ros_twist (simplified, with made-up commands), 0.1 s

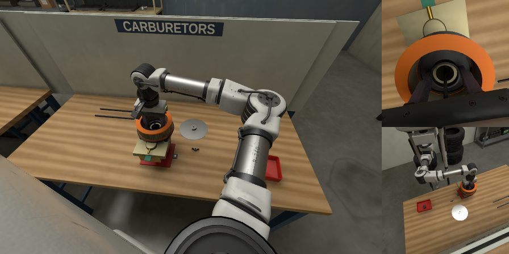R 586 366 159, 0 1 -100, -32 95 1, 55. Base. Head 26 47. Camera 242 35 635, 61 30 -73, 44 -90 0

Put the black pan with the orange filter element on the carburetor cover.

twist: {linear: {x: 0.001, y: 0.000, z: -0.004}, angular: {x: 0.00, y: 0.00, z: 0.00}}
gripper: {position: 0.065}
cmd_vel: {linear: {x: 0.000, y: 0.000}, angular: {z: 0.00}}
head: {pan: 0.00, tilt: 0.00}
